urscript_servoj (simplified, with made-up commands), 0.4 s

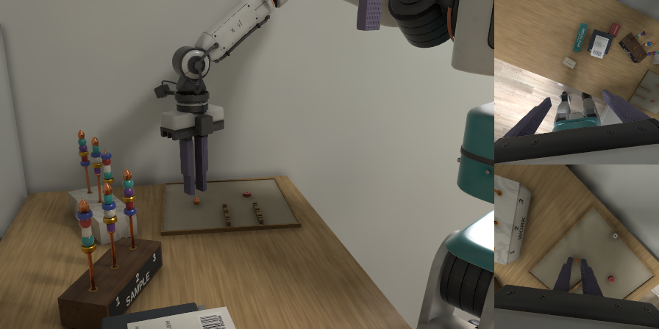R joints 36 111 -76 97 -75 52 -110, 224 -625 46, 0 0 -100, -100 -7 0, 21. L joints 130 2 -92 77 -50 98 -103, 369 -51 403, 0 0 -100, 0 -100 0, 128. Torso joints 383. Base. Camera 770 158 416, -63 -71 -32, -75 66 0
right: servoj([0.6370, 1.9356, -1.3213, 1.6963, -1.3008, 0.9115, -1.9276])
right: rq_move(213)
left: servoj([2.2747, 0.0392, -1.6108, 1.3451, -0.8797, 1.7095, -1.7985])
left: rq_move(0)
set_torso([0.383])
set_base([0.000, 0.000, 0.0000])

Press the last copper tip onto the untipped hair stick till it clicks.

right: servoj([0.6338, 1.9277, -1.3311, 1.6931, -1.3016, 0.8981, -1.9249])
left: servoj([2.2747, 0.0385, -1.6110, 1.3441, -0.8796, 1.7101, -1.7989])
set_base([0.000, 0.000, -0.0003])
